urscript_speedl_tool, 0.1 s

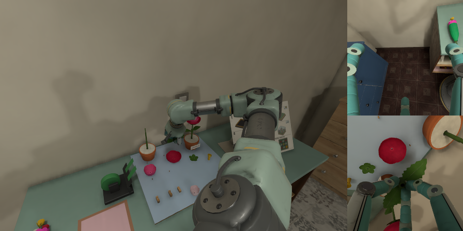R 2 495 615, -7 89 45, -45 -43 78, 8, tips 0 -20 148, 6 6 146, -6 5 146. L -485 266 -315, -52 64 57, 60 -19 77, 142, tips 0 82 147, 71 -41 147, -71 -41 147. Base. Head -61 31. Camera 668, 0 51 86, 100 0 0

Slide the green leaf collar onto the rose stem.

speedl(in_tool([0.164, 0.197, -0.060, 0.49, 0.28, -0.01]), a=5) # right
rq_move(255) # right
set_thumb([0.000, 0.000, 0.000]) # right
set_index([0.000, 0.000, 0.000]) # right
set_middle([0.000, 0.000, 0.000]) # right
speedl(in_tool([0.000, 0.000, 0.000, 0.00, 0.00, 0.00]), a=5) # left
rq_move(0) # left
set_thumb([0.000, 0.000, 0.000]) # left
set_index([0.000, 0.000, 0.000]) # left
set_middle([0.000, 0.000, 0.000]) # left
set_base([0.000, 0.000, 0.00])
set_head([0.00, 0.00])
